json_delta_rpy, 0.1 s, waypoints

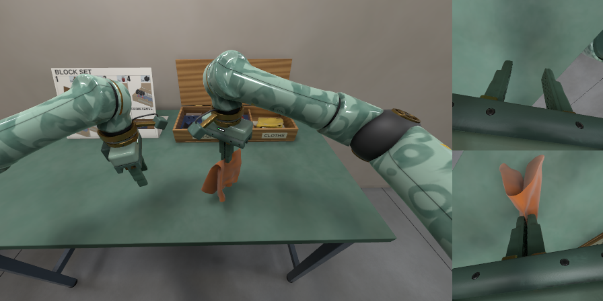R 479 -1 1024, 0 1 -100, 51 86 1, 3. L 440 223 998, -1 0 -100, -94 -35 1, 43. Base. Head 0 43. Camera 164 0 1341, 73 0 -68, 0 -100 0

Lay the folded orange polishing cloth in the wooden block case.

{"right": {"position": {"x": -0.7, "y": -1.2, "z": 4.7}, "rotation": {"roll": 0.0, "pitch": 0.0, "yaw": -4.9}, "grip": 0.02}, "left": {"position": {"x": -0.4, "y": 0.4, "z": -0.3}}, "base": {"forward": -0.5, "left": 0.2, "turn_left": 0.0}, "head": {"pan": 0.8, "tilt": 0.0}}
